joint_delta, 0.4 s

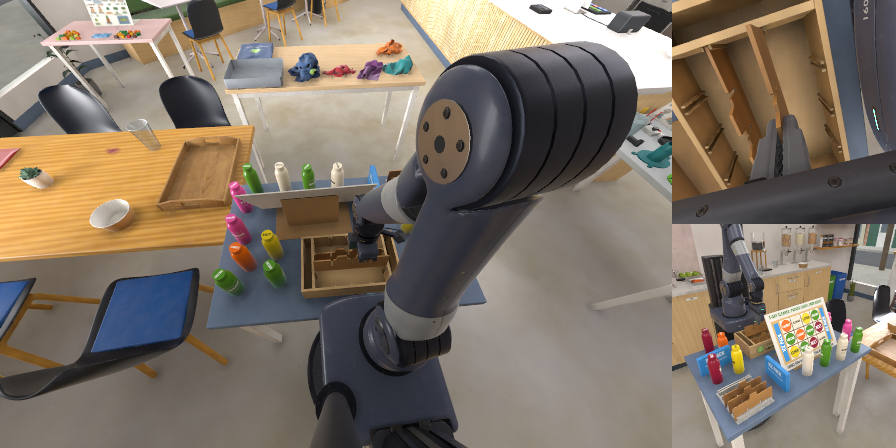R joints -9 17 129 2 37 98, 281 39 981, -7 1 -100, -100 2 7, 3. Torso joints 590. Base. Head -6 57. Camera 10 146 1602, 54 -6 -84, -11 -99 0

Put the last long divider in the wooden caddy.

R489514534487422521497 B500500500 E500500
